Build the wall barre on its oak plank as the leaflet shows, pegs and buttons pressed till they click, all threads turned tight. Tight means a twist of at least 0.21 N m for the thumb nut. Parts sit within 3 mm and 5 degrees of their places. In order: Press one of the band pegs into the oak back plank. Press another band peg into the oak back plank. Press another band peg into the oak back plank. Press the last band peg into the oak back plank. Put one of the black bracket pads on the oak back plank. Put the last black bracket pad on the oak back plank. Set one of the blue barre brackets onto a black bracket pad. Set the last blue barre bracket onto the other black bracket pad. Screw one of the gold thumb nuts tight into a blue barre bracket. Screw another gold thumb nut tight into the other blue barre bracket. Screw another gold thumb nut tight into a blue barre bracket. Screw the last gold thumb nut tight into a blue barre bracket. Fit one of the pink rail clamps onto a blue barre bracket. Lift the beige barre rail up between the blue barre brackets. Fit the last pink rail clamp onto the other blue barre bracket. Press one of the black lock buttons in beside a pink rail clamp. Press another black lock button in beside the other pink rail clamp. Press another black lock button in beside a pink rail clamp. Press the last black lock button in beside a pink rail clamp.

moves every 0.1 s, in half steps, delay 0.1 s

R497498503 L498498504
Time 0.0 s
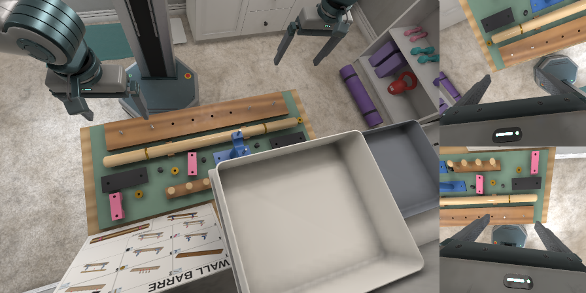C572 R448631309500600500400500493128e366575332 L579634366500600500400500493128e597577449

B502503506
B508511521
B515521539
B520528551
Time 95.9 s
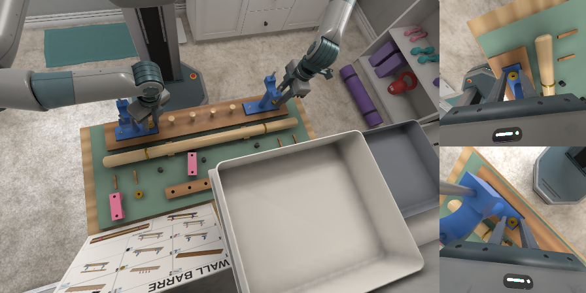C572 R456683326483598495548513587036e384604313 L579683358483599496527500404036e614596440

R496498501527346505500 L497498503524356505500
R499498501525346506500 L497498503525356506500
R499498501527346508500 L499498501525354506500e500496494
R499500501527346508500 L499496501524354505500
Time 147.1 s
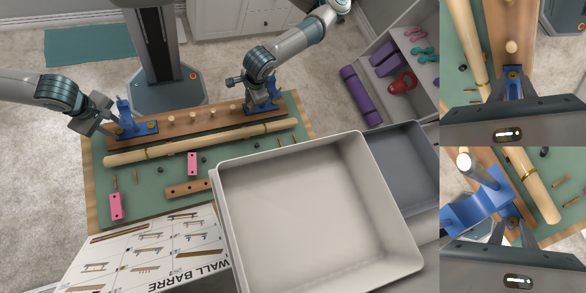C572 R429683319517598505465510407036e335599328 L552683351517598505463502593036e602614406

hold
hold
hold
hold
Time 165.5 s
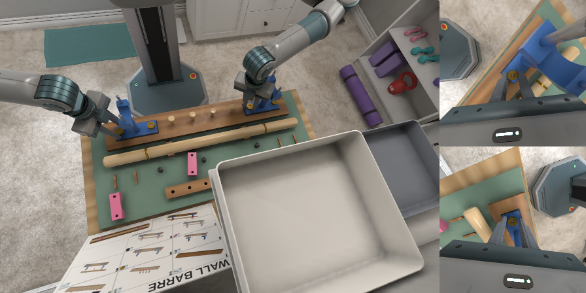C572 R429683319517598504520492598035e334606329 L552683351517599504578490438028e603605405

L501498501527654505500
L501498501527654505500
L501498501527654505500
L500498500525654506500e497484494
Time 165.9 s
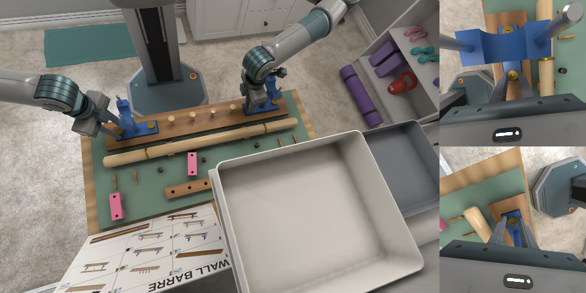C572 R429683319517598504520492598035e334606329 L552683351517598504509503400027e603603404

L499498501525654506500
R499500501 L499498501527654505500
L499498501527654505500
R499500501 L499500501527654505500e496482490
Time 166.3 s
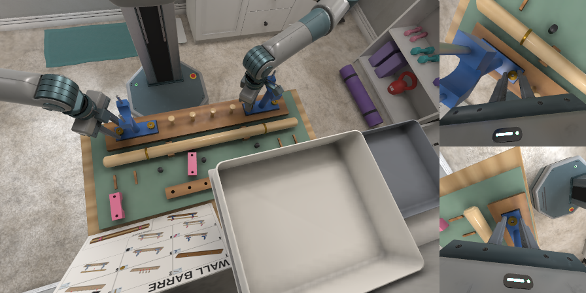C572 R429683319517598504520492598035e334605329 L552683351517599504434514427028e603600404

L499500501528654507500
L500500503528656507500
L500500503527656505500
L500498503527654505500
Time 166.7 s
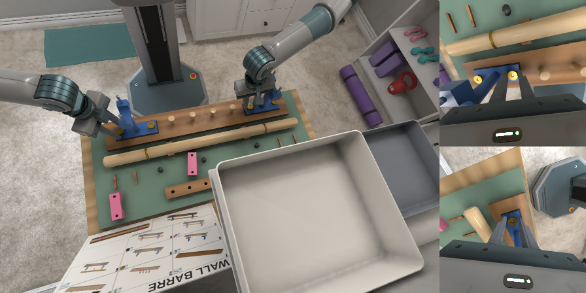C572 R429683319517598504520492598035e334605329 L552683351516599504401516501028e603598403

L500498503524646505500e495480489
L500498503520610503500
hold
hold
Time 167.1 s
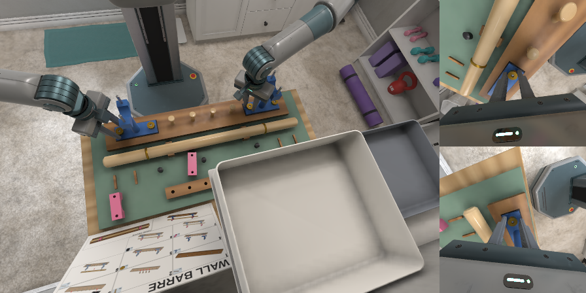C572 R429683319517598504520492598035e334606329 L552683351517598504422511561028e603595402

hold
hold
hold
R500498500500500500504 L500498500493458498508
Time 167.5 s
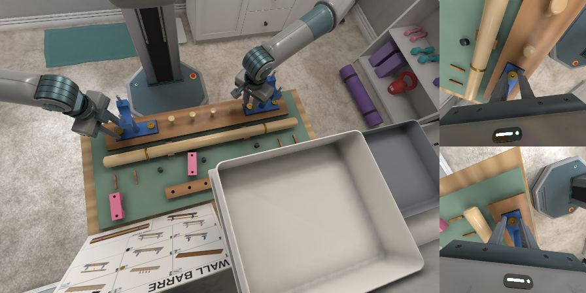C572 R429683319517598504520492598035e334606329 L552683351517598504424510564028e603595402

L500498500486414497500
L500498500479376495500
R500496503 L500498503475360494500
R500482503 L500500503475356494500
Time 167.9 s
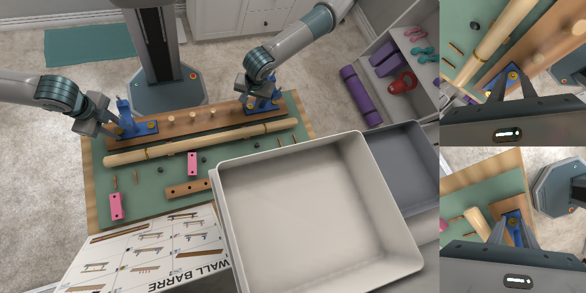C572 R429683319517598505520492598039e334606329 L552683351517598505403516518036e603597402

R500466503 L499500501475354494500e501518504
R499448501 L499498501475352494500
R496440498 L499498501475352494500
R482446481499496499500 L500500503475352494500e500512500
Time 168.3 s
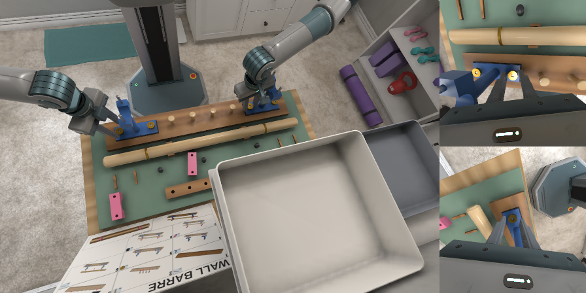C572 R429677319517598504520492598039e334602329 L552683351517598505420516443036e603600403

R463454458497490494500 L499498501475352494500
R444464432495484491500 L499498501475352494500
R431470414495478489500e445484538 L499496501475352494500
R421476401493476487500 L499498501475354494500
